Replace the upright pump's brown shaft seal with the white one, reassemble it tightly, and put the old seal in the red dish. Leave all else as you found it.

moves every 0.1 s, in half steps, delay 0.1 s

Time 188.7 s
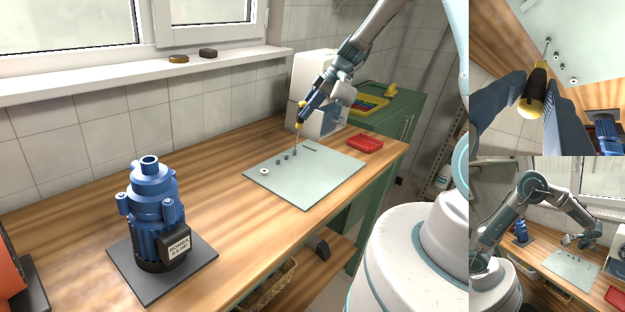C529 R559591480450587499498498400032e596476404

R499508496
R499504498
R499500498
hold
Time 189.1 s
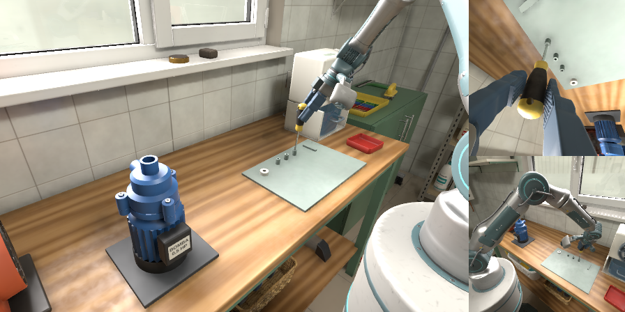C529 R559592480450587499499498400032e596477405

hold
R499500496500500500521
hold
hold
hold
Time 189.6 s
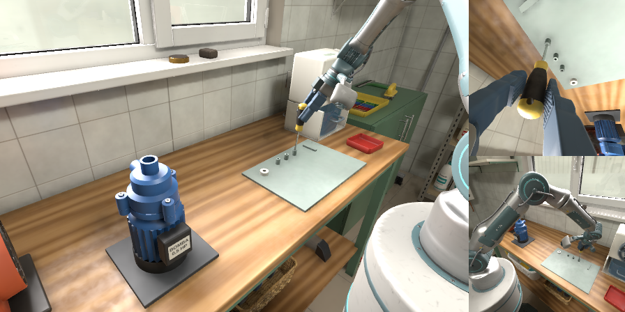C529 R559593480450587499499498400037e596477405

hold
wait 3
R499496496
R500492494
R504478493
